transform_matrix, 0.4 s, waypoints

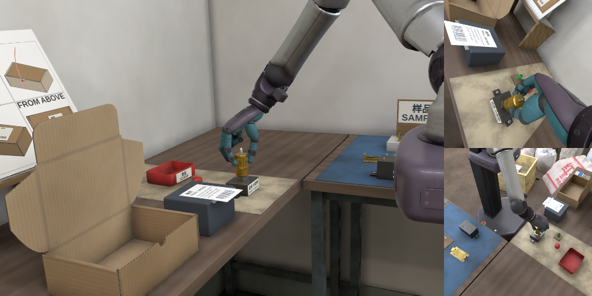R 558 -283 85, 0 -1 -100, 84 55 -1, 24, tips 14 25 124, 24 64 125, 6 64 125, -10 43 56, -22 41 51. Base. Camera 93 828 431, 41 -88 -25, -91 -41 -6
matrix: -0.548 0.836 -0.003 0.558 0.836 0.548 -0.006 -0.283 -0.003 -0.006 -1.000 0.085; gripper: 0.024; thumb: 0.014 0.025 0.124; index: 0.024 0.064 0.125; middle: 0.006 0.064 0.125; ring: -0.010 0.043 0.056; little: -0.022 0.041 0.051
base: 0.000 0.000 0.000

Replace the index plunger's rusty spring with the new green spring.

matrix: -0.999 -0.048 -0.006 0.558 -0.048 0.999 0.003 -0.282 0.006 0.004 -1.000 0.085; gripper: 0.009; thumb: 0.018 0.054 0.114; index: 0.022 0.050 0.120; middle: 0.005 0.052 0.120; ring: -0.010 0.043 0.055; little: -0.021 0.041 0.052
